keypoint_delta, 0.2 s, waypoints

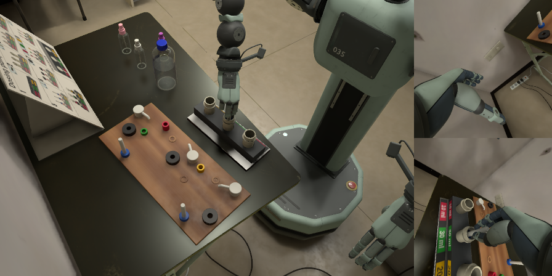R 72 709 570, -2 100 0, -3 0 -100, 3, tips 13 30 104, 20 45 106, 4 46 105, -8 36 47. L 310 612 194, 0 100 0, 73 0 69, 81, tips 13 10 103, 18 -89 104, 3 -89 105, -11 -90 102. Base. Camera 827, 1 83 56, 100 -1 0

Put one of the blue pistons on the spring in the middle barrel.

R500501500500501505499501496t500499500i500501500m500501500r500500500 L500500500 B500500500
